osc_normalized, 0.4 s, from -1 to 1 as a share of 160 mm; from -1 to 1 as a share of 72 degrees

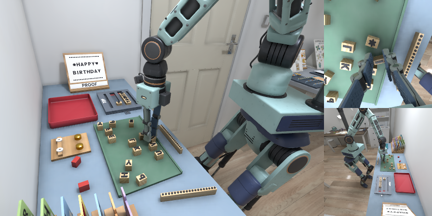R 454 50 45, 0 0 -100, -71 -71 0, 23. Base. Camera 546 547 427, -21 -85 -48, -98 19 9

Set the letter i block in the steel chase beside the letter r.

[0.029, -0.100, 0.208, 0.006, -0.005, -0.013, 0.81, 0.000, 0.000, 0.000]
